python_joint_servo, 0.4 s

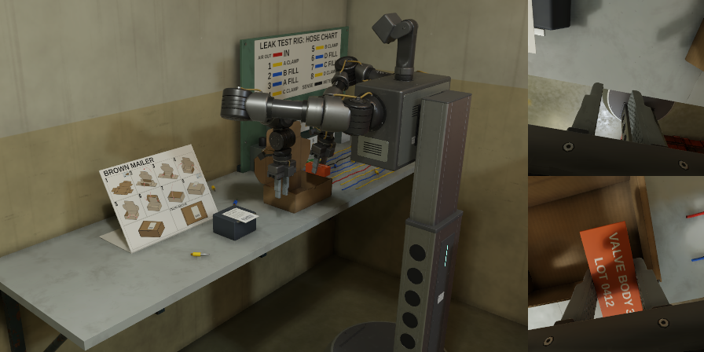R joints 97 3 -115 117 -70 -17 22, 439 -56 930, 23 -1 -97, 1 -100 1, 40. L joints 98 40 -117 136 -70 -11 3, 364 267 934, 0 0 -100, 0 -100 0, 30. Torso joints 791. Base. Camera -905 1781 1721, 63 -70 -34, -74 -67 1
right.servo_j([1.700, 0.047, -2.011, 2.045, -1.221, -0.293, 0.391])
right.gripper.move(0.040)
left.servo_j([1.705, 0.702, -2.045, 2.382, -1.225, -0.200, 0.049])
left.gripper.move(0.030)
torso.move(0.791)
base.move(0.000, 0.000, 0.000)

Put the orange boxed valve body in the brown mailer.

right.servo_j([1.676, -0.172, -1.976, 1.679, -1.204, -0.174, 0.268])
right.gripper.move(0.030)
left.servo_j([1.711, 0.702, -2.043, 2.387, -1.226, -0.195, 0.054])
torso.move(0.789)
